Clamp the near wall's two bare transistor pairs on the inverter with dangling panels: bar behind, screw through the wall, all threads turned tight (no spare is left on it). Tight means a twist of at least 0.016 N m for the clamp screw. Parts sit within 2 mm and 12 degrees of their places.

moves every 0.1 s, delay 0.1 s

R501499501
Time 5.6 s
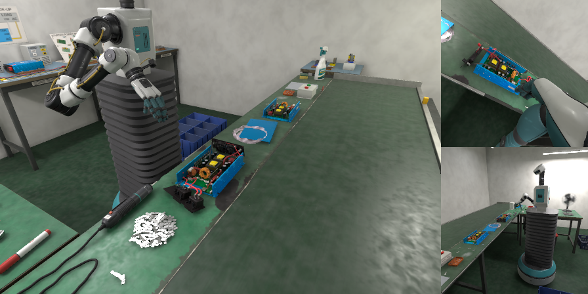C528 R437589484500600500579500439096t515488623i521606624m504606625r487607622l472604602e347577491

B500500502
B500500506
B500500512
B501500519
B501501526
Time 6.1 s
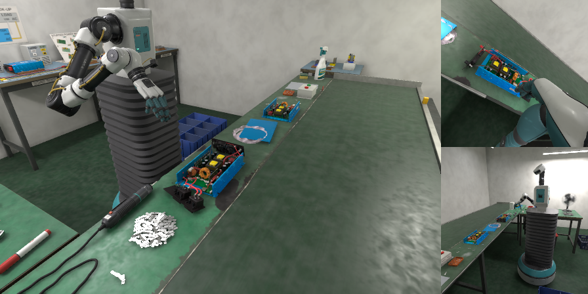C528 R440589485500600500581500441096t515488623i521606624m504606625r487607622l472604602e349577491

B501501532
R501498502 B501500537
B501500543
B502501549
B502501554
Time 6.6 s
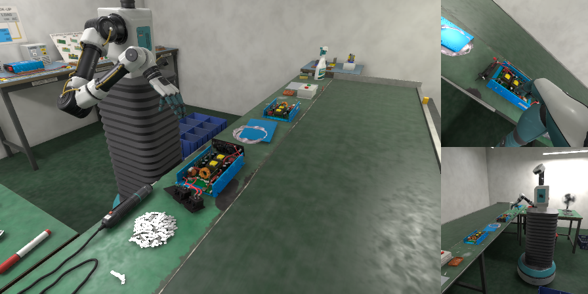C528 R454589493500600500588500453096t515488623i521606624m504606625r487607622l472604602e363577486

B502501559
B502501563
B502501566
B502502571
R500499501 B502502574
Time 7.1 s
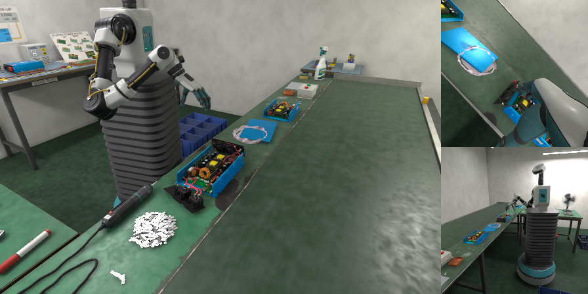C528 R475589510500600500597500475096t515488623i521606624m504606625r487607622l472604602e388577481

B502501577
B502501579
B502501581
B502501582
B503502584
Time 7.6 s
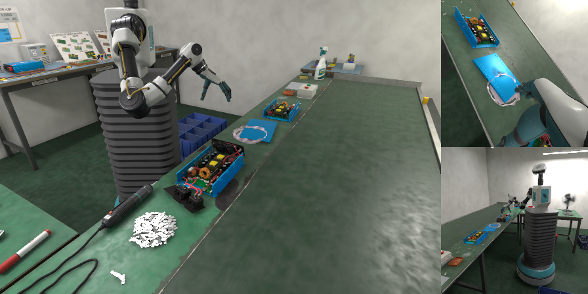C528 R496589537500600500600500505096t515488623i521606624m504606625r487607622l472604602e420577484

B503502584
B502501583
B502501584
B503502583
B503502580
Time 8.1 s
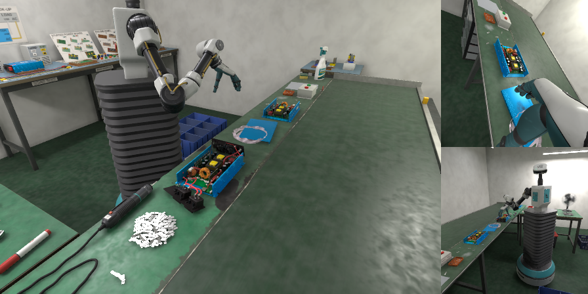C528 R507589572500600500593500537096t515488623i521606624m504606625r487607622l472604602e453577498

B502501579
B502501575
B502501574
B502501569
B502501566
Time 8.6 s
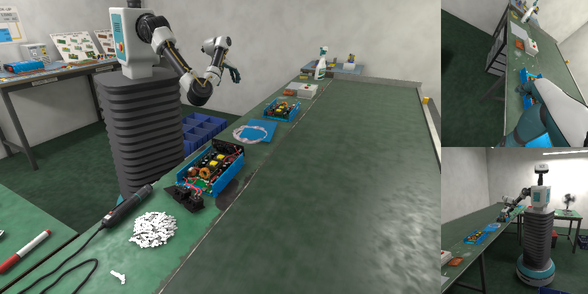C528 R508589606500600500578500562096t515488623i521606624m504606625r487607622l472604602e477577519

B502501562
B502501558
B502501552
B501501548
B501501542
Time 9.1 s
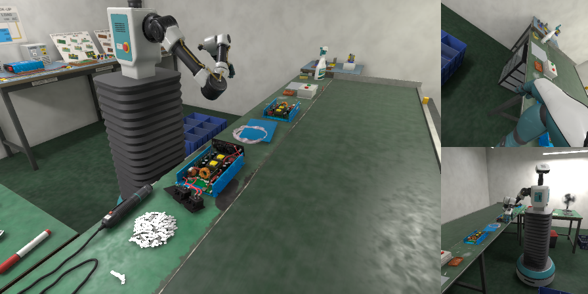C528 R502589631500600500563500578096t515488623i521606624m504606625r487607622l472604602e492577540

B501501536
B501500530
B501500524
B500500518
B500500512
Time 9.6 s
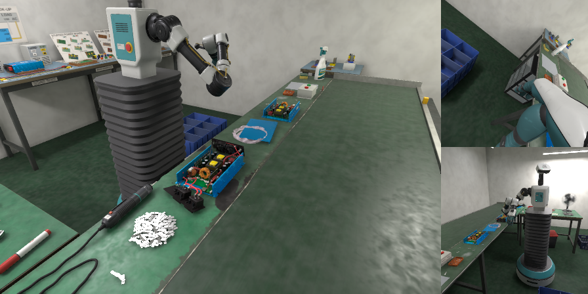C528 R496589644500600500553500585096t515488623i521606624m504606625r487607622l472604602e498577553

hold
hold
hold
hold
Ri498500500m500487500r500495501
Ri496500500m500461491r500472499l501485506
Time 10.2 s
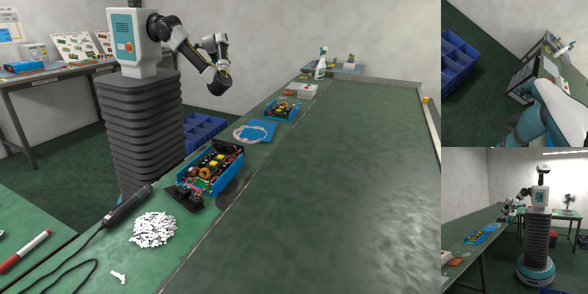C528 R495589645500600500552500586096t515488623i521606624m504606625r487606622l472604602e498577555

Ri495500500m501445468r501441477l505454502
Rm502456454r502443452l507438477
Ri498500500m502480462r504470449l505456453
Rm501495481l502485461
Rl501501480
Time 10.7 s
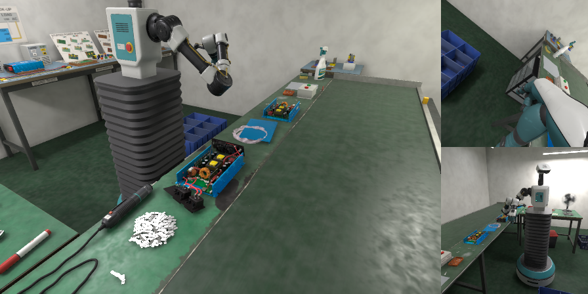C528 R495589645500600500552500586072t515488623i516605624m506544577r490540571l478537571e498577555

Rl501501495
R497498503502500501500t500509501i500491501r500500499l501500497
R493495510506501505500t500512502i500489502
R490492517510502509500t500513500i500487499
R488490520512503511500t500510496i500487491
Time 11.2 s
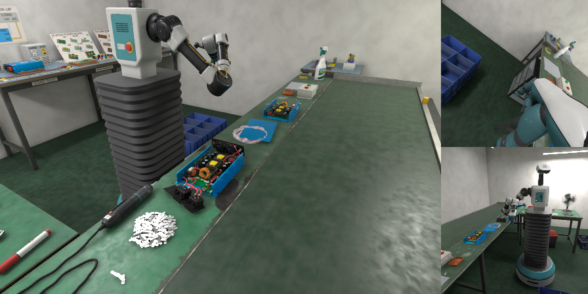C528 R494588648495600505553498585057t515498625i515595625m506543575r490540566l479539560e498577555

R488489520513503512500t500511489i500487485
R488488519513503512500t501512483i501489485
R489487518512503512500t501510487i501490492
R489486517512503513500t501511493i501492497
R490485517512503513500t500506497i501497498m500500499r500500499
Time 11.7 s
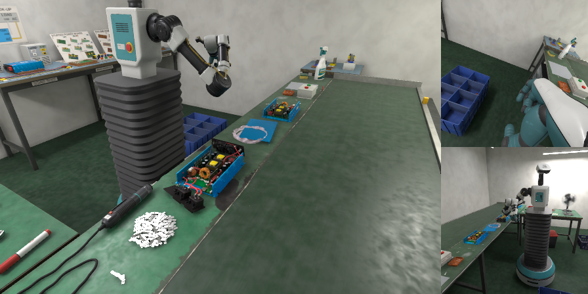C528 R488583658476593526558492581028t517517608i516574608m506543575r490540566l479539559e497579557

R490484516512503513500t500502499i501498500m500500499r500500501
R490483516512504513500t500502499i500499500m500501500r500500501
R491483515511504514500t500502500m500500501
R492482515511503515500t500506499i501493498m500500499r500500499l500500499
R493481514511503514500t500501500i500499500m500499500l500500501
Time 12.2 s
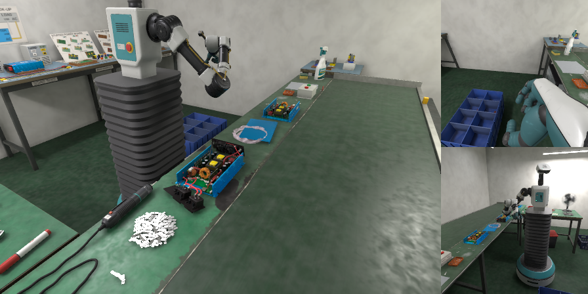C528 R483574666457578545565491576020t517523606i517570607m506544574r490540566l479539559e496580558

R494479513512503514500l500500501
R494479511512503515500i499503501m500500501
R495479510511503515500
R496478510510503516500
R498477510511503516500
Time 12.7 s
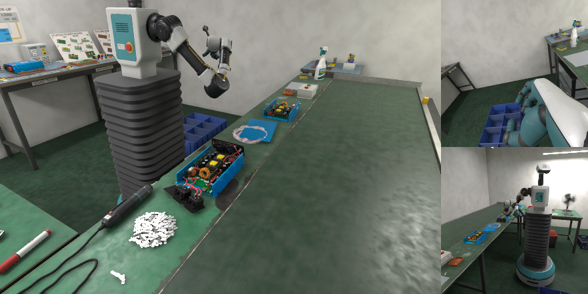C528 R480564673443555561570495571018t517524606i517570608m506543574r490540566l479539560e495581559

R499478509511503516500
R500478507510503516500
R501477506510503516500
R502476506510503516500
R503477505511503517500
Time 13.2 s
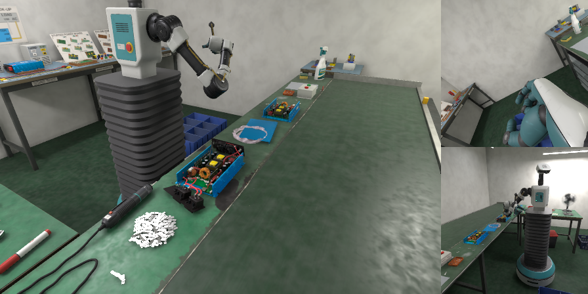C528 R480552677434525571574504567019t517523606i517570608m506543575r490540566l479539560e494583560

R504476504511503517500
R506477503510503517500
R507477502510502517500
R508478501510502517500
R509478500510502517500
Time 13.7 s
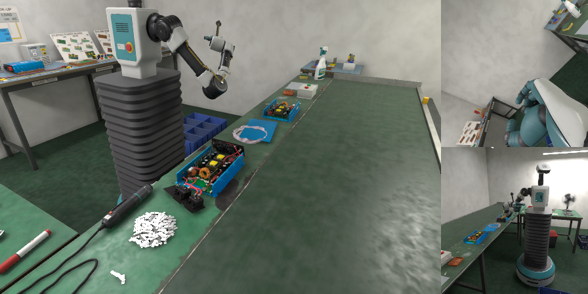C528 R483539679435492576574515565019t517523606i517570608m506543575r490540566l479539560e492584561

R511478500511502517500
R512479499511502518500
R513480498510502518500
R514481497510502517500
R515481496510502517500
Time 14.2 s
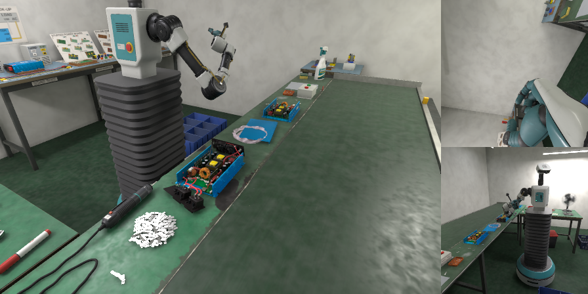C528 R490528678445461574570526567019t517523606i517570608m506543575r490540566l479539560e491585562

R516482495511502518500
R517483494511502518500
R518485494511502517500
R519485493511501517500
R520487493511501518500
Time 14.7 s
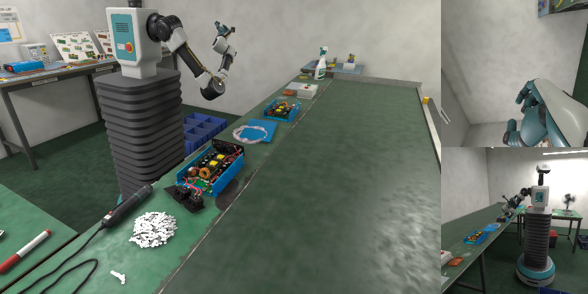C528 R501519675463434565563534570019t517523606i517570608m506543575r490540566l479539560e490586563

R520488492511501518500
R521489491511502517500
R522490490511502517500e501499498
R522492489511502517500e504497497
R522493489511501517500e500500499
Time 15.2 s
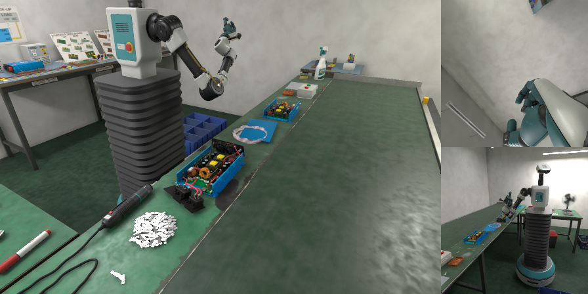C528 R513514670488415552554538575019t517523606i517570608m506543575r490540566l479539560e488587565

R519495490510501515500e496503503
R510496494506501509500
hold
R498498500
hold
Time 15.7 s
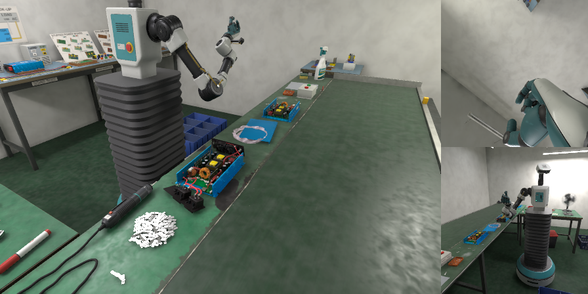C528 R521513667503409542548538579019t517523606i517570608m506543575r490540566l479539560e487588565

hold
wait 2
R497497501
R496496501
R496495501e504499499
R496495500501499500500e504497497
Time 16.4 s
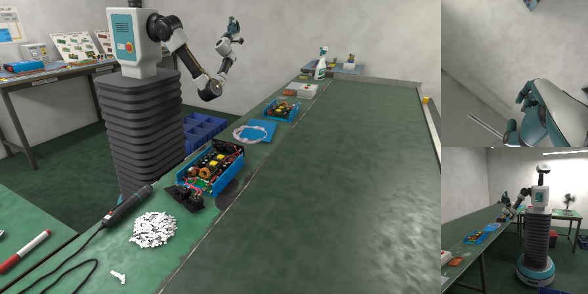C528 R520513667503409542548538579019t517523606i517570608m506543575r490540566l479539560e486589566

R497496500e504497497
R498498500500500500500
hold
hold
R505497496503501504500e493504504
R515497490507502511500e486508509
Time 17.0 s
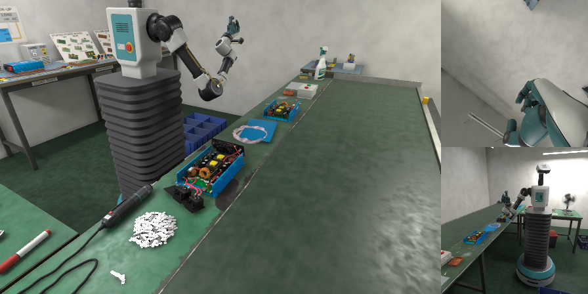C528 R520512667503409542548538579019t517523606i517570608m506543575r490540566l479539560e487588566

R522499487510503516500e493504504
R523500487511502517500
R523501486512502516500
R523503485513502516500
R523505485513503516500
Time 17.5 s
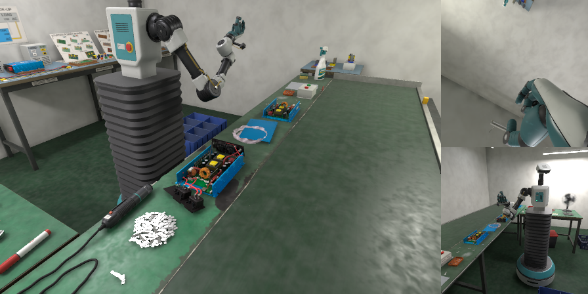C528 R532512660526407527541536584019t517523606i517570608m506543575r490540566l479539560e485590567

R522507485513503516500
R521508485513503515500
R521509485513503515500
R521511484513503515500
R520513485513503515500
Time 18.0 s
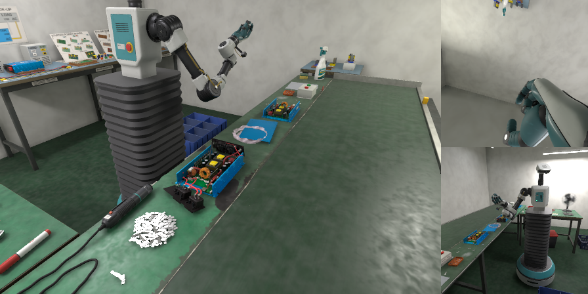C528 R545517652551414505537527589019t517523606i517570608m506543575r490540566l479539560e484590567

R519515484513504515500
R518515484513504514500
R517516484513504514500
R517518484513504514500
R515519484513505514500
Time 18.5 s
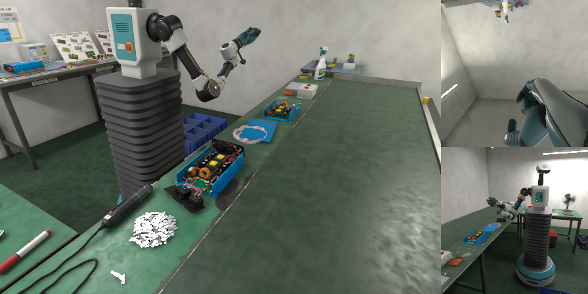C528 R556526643571432484536516592019t517523606i517570608m506543575r490540566l479539560e484591568

R514520484514506513500
R513521484514506513500
R512522484513506513500
R510522484513506513500
R509523484513507512500
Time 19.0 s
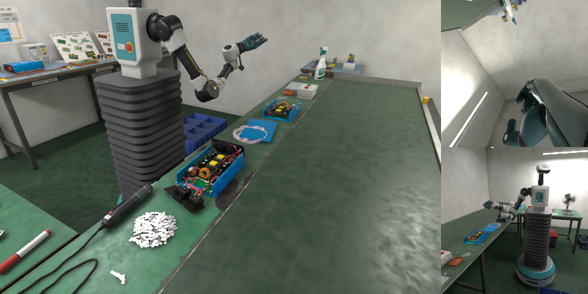C528 R565538634582456464542505591019t517523606i517570608m506543575r490540566l479539560e482591569

R508524484513507512500
R507525485513507512500
R505526485513508511500
R503526485512508511500
R502526485512508511500
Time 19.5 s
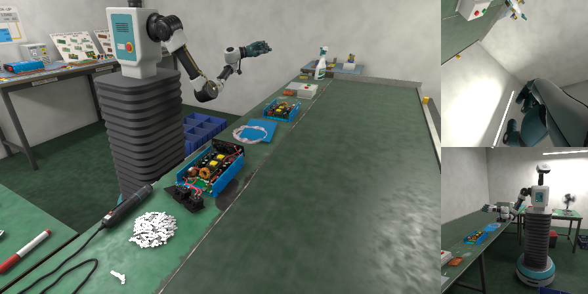C528 R570553626583483447553495585019t517523606i517570608m506543575r490540566l479539560e481592570

R501526486512509511500
R500526486512510510500
R498526486512510510500
R497526486511510510500
R495526487511510510500
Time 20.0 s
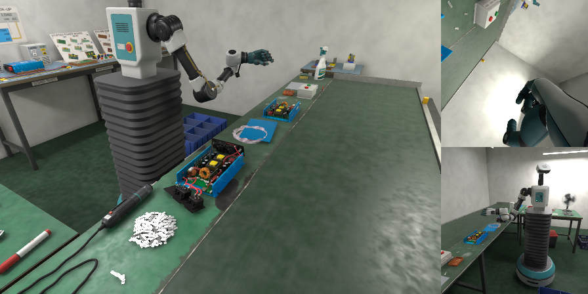C528 R570568618574511434567489574019t517523606i517570608m506543575r490540566l479539560e480593571

R494526487511511509500
R492526487510511509500
R491526488510512509500
R490525489510512509500
R489524489509512508500
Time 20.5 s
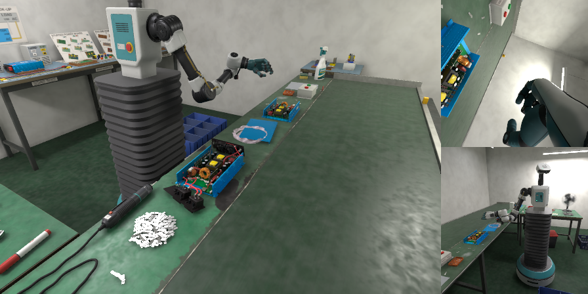C528 R567583611557535426581490558019t517523606i517570608m506543575r490540566l479539560e478594572

R488524489508512508500
R486524489508513508500
R485523490508513508500
R484522490507513508500
R484521490506513507500
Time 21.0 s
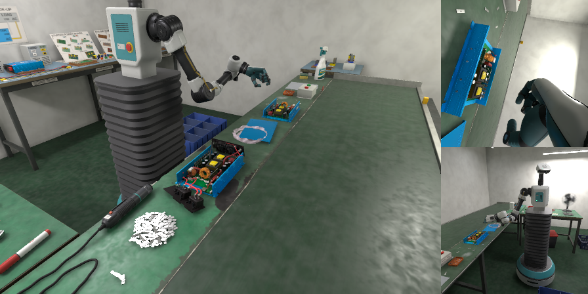C528 R560597605535553422592495538019t517523606i517570608m506543575r490540566l479539560e477594573

R487515493504510505500
R493506497502505503500
hold
hold
hold
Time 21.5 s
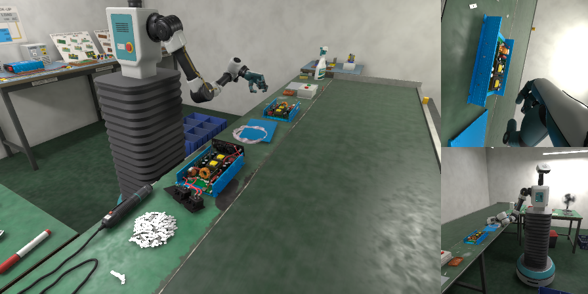C528 R555604602520559422597501525019t517523606i517570608m506543575r490540566l479539560e476595574

hold
R500499500
R501499500
hold
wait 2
B501500501
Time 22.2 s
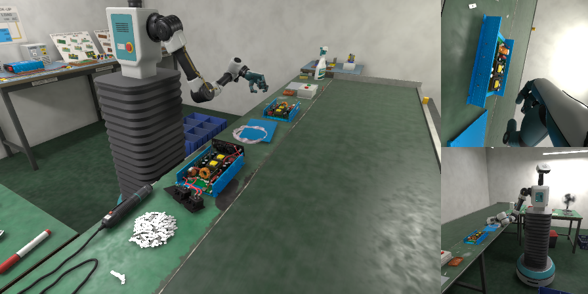C528 R556604602520559422597501525019t517523606i517570608m506543575r490540566l479539560e476595574

B506499503
B516497507
B527494511
B535493514
B540492516
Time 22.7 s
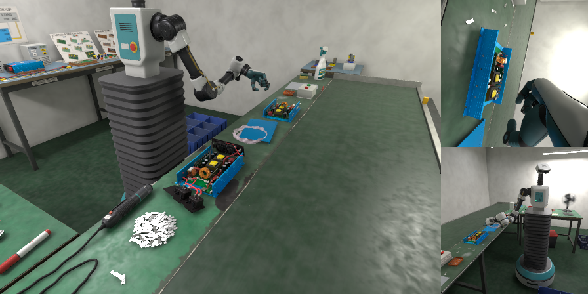C528 R561603612522560423596500528019t517523606i517570608m506543575r490540566l479539560e481595580

B543492517
B542492517
B539492516
B533493513
B524495510
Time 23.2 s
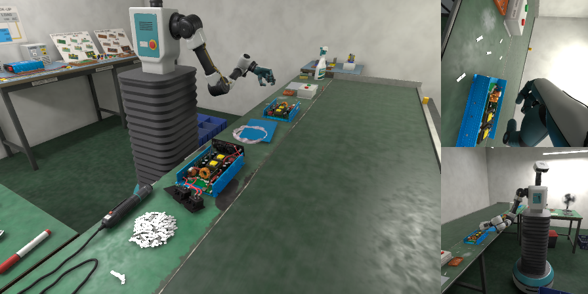C528 R575604640527559424594501533019t517523606i517570608m506543575r490540566l479539560e497595603

B514497506
hold
hold
hold
hold
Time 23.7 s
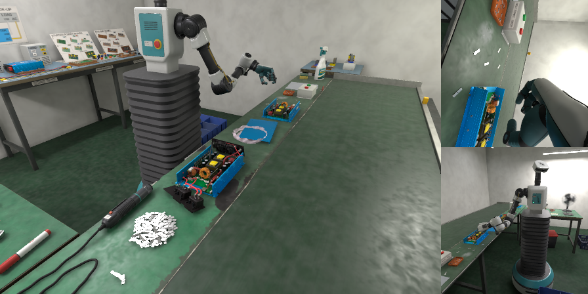C528 R577603646528560425594500535019t517523606i517570608m506543575r490540566l479539560e501595609

hold
hold
hold
hold
R498514501500501500500
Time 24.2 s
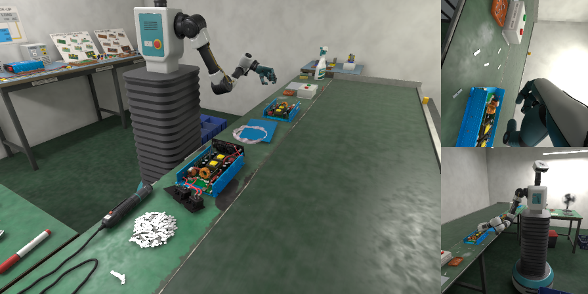C528 R578604646528559424594501535019t517523606i517570608m506543575r490540566l479539560e501595610

R498530502500502500500
R498540503500502500500
R499540503501502499500
R499540503501502500500
R498537502501502500500
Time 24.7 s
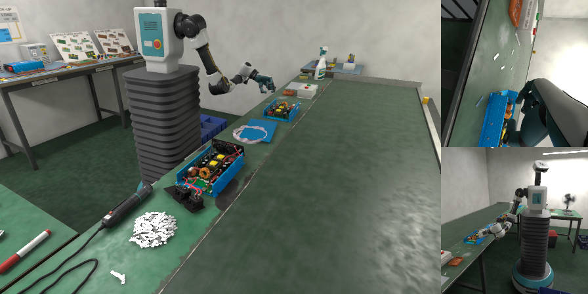C528 R577620647525560424595500532019t517523606i517570608m506543575r490540566l479539560e497596611

R498523501
hold
R499499500
hold
hold
R499506501500501500500
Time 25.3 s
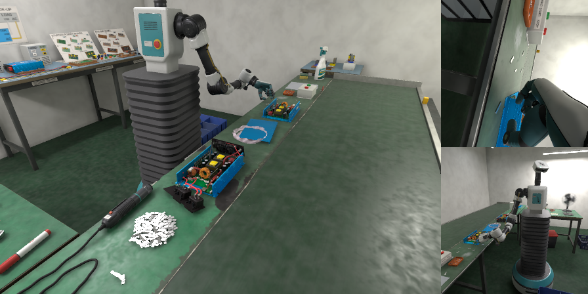C528 R577629648524560424595500530019t517523606i517570608m506543575r490540566l479539560e495597613

R499514501
R499515501
R499511500500500499500
R499505500
hold
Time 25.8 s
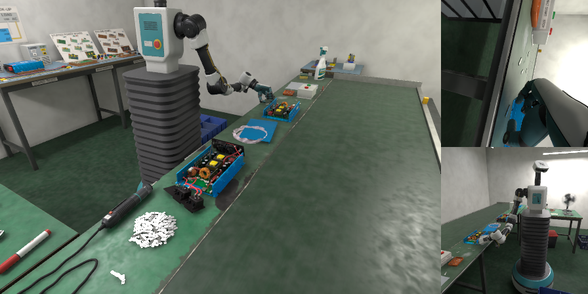C528 R577634648523560423596500529019t517523606i517570608m506543575r490540566l479539560e494597615

hold
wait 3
R499499500
hold
R499500500
R499500500
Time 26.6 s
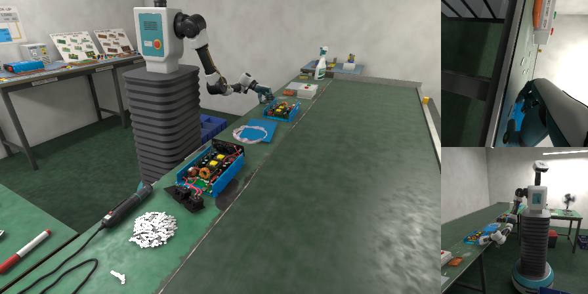C528 R577635648524560424596500529019t517523606i517570608m506543575r490540566l479539560e494597615

R499500500
hold
R499500500
hold
R499500500
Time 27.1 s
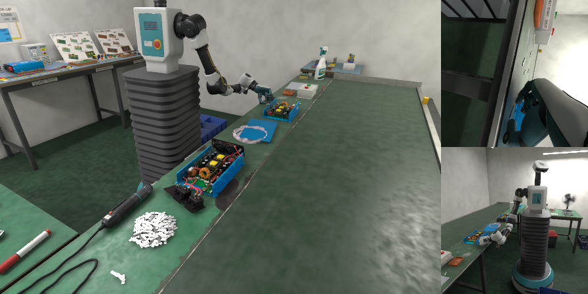C528 R577636648524560424596500529019t517523606i517570608m506543575r490540566l479539560e494597615

hold
R499498500
hold
Rt501500501
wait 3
Rt501503500i500497500
Rt501505500i501495500
Ri501495500
Ri501495500
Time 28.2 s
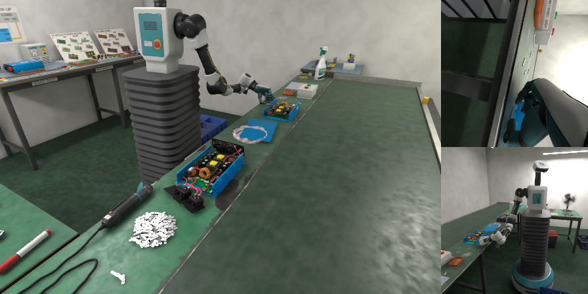C528 R577636648524560424596500529015t517526607i517568608m506543575r490540566l479539560e494597615

Rt501502500i500495500
Rt501502500i500495500
Rt501503500i501495500
Rt500500499i500499499l500500499
Rt501502498i501497497m500500497r500500498l500500498
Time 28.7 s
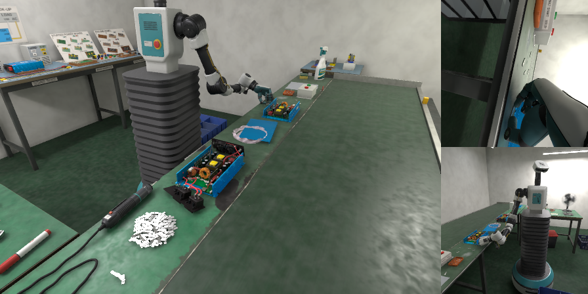C528 R577636649524560424596500529009t517529607i518562609m506543574r490540566l479539560e494597615

Rt501503498i501496497r500500497l501500497
Ri501496499m500500497r500500497
Ri500495499m500500497r500500497l501500497
Rm500500497r500500497
Ri501494498m500500497r500500497l500500498
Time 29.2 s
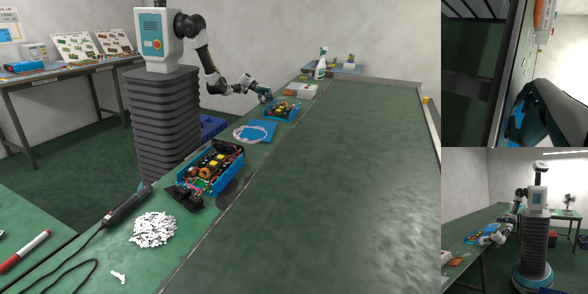C528 R577636648524560424596500529009t517530606i518563609m506543570r490540561l479539556e494597615

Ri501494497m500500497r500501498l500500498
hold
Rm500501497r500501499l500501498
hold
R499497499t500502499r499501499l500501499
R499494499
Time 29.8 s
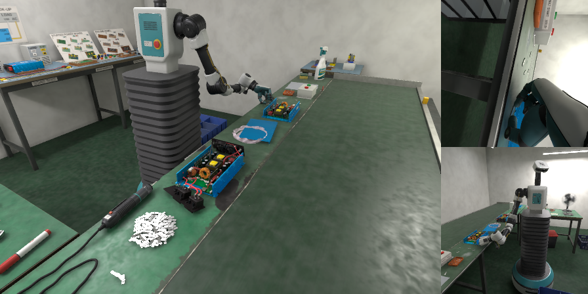C528 R577636648524560424596500529009t517530606i518563609m506544565r490541558l479540553e494597615

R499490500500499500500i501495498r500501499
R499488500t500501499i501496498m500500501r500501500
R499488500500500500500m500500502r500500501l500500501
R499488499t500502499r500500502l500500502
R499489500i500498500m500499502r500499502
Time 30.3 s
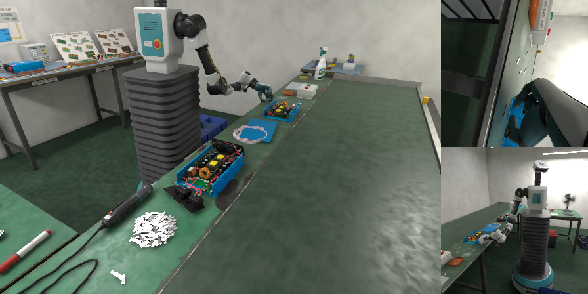C528 R577632648524560424595500530007t518530606i519559607m506544566r490542559l478541553e494597614

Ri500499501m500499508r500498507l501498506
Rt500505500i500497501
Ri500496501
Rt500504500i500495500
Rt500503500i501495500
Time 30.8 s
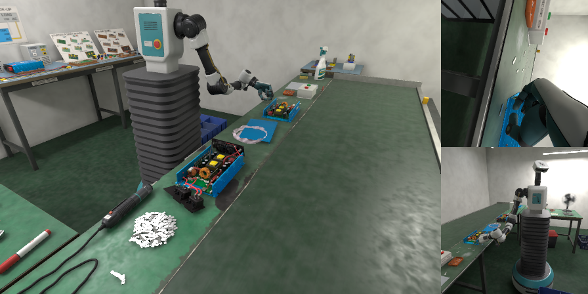C528 R577630648524560424595500530000t518535606i519555608m506543574r490540566l479539559e495597614

hold
R499499500500497500500t499488500i498516499
R498500499500492500500t499487501i497519500
R498501498500487500500t500489501
R498501498500486500500t500496500
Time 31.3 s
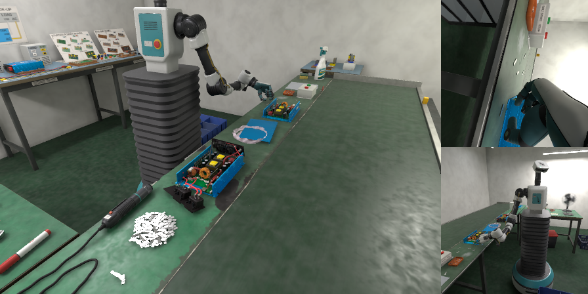C528 R577631648529560426593500536015t517526607i517568608m506543574r490540566l479539559e494597612

R498500498500486500500
R499501499500486500500
R499501499500485500500
R499501499501485500500
R498501498501486499500
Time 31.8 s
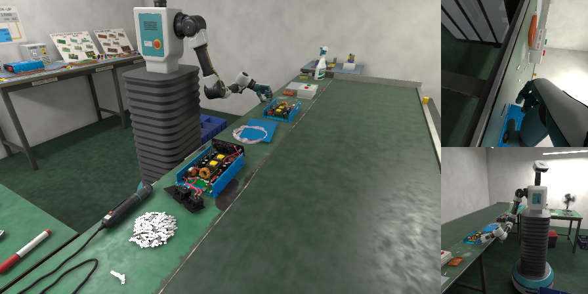C528 R577632648547560435581501559019t517524607i517571608m506543574r490540566l479539559e492598600

R498502498500486499500
R499502498500489500500
R500503499500494500500
R500504500
R499505501
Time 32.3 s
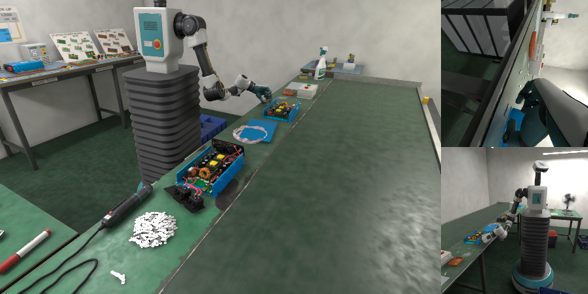C528 R578634648558560445569500572019t517524607i517571608m506543574r490540566l479539559e491598590

R499503501
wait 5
R499499500
hold
R499500500
R499501500
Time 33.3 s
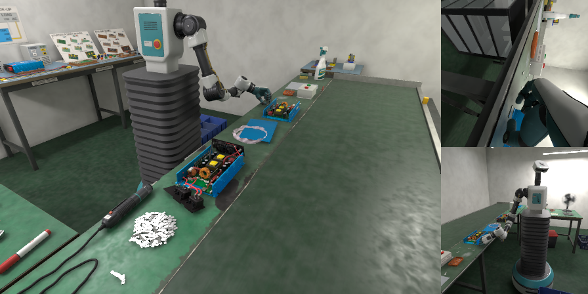C528 R578635648558560445569500572019t517524607i517571608m506543574r490540566l479539559e490598591

hold
R499500500
R499500500
R499498500
Rt500499500
hold
